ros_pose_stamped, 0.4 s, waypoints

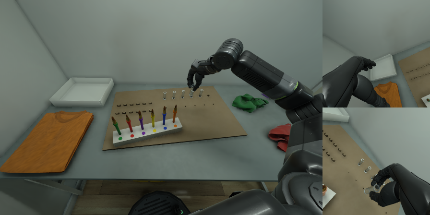R 497 -319 1032, 0 0 -100, 100 9 0, 11, tips 15 33 124, 23 59 125, 6 59 125, -10 42 56, -22 42 51. L 524 152 1371, 0 0 -100, -100 0 0, 96, tips 15 12 123, 21 -106 124, 4 -106 125, -13 -107 122, -28 -104 102. Base. Head -17 44. Camera 94 -26 1376, 66 -21 -72, -29 -96 1
right_pose: {position: {x: 0.4967, y: -0.3192, z: 1.0317}, orientation: {x: -0.676, y: -0.737, z: 0.002, w: 0.000}}
right_gripper: {position: 0.0112}
right_thumb: {thumb_x: 0.0154, thumb_y: 0.0326, thumb_z: 0.1244}
right_index: {index_x: 0.0234, index_y: 0.0591, index_z: 0.1249}
right_middle: {middle_x: 0.0064, middle_y: 0.0585, middle_z: 0.1250}
right_ring: {ring_x: -0.0099, ring_y: 0.0425, ring_z: 0.0559}
right_little: {little_x: -0.0216, little_y: 0.0417, little_z: 0.0508}
left_pose: {position: {x: 0.5243, y: 0.1515, z: 1.3712}, orientation: {x: 0.707, y: -0.707, z: -0.002, w: 0.001}}
left_gripper: {position: 0.0960}
left_thumb: {thumb_x: 0.0150, thumb_y: 0.0120, thumb_z: 0.1231}
left_index: {index_x: 0.0211, index_y: -0.1057, index_z: 0.1242}
left_middle: {middle_x: 0.0040, middle_y: -0.1062, middle_z: 0.1253}
left_ring: {ring_x: -0.0125, ring_y: -0.1069, ring_z: 0.1215}
left_little: {little_x: -0.0281, little_y: -0.1044, little_z: 0.1022}
base: {forward: 0.0000, left: 0.0000, turn_left: 0.000}
head: {pan: -0.298, tilt: 0.763}

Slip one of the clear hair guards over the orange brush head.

right_pose: {position: {x: 0.4437, y: -0.2120, z: 1.0575}, orientation: {x: -0.597, y: -0.802, z: 0.004, w: 0.003}}
right_gripper: {position: 0.0000}
right_thumb: {thumb_x: 0.0155, thumb_y: 0.0428, thumb_z: 0.1218}
right_index: {index_x: 0.0233, index_y: 0.0544, index_z: 0.1234}
right_middle: {middle_x: 0.0061, middle_y: 0.0534, middle_z: 0.1229}
right_ring: {ring_x: -0.0100, ring_y: 0.0428, ring_z: 0.0558}
right_little: {little_x: -0.0212, little_y: 0.0417, little_z: 0.0507}
left_pose: {position: {x: 0.5246, y: 0.1522, z: 1.3710}, orientation: {x: 0.707, y: -0.707, z: -0.001, w: 0.001}}
base: {forward: 0.0001, left: 0.0001, turn_left: 0.000}
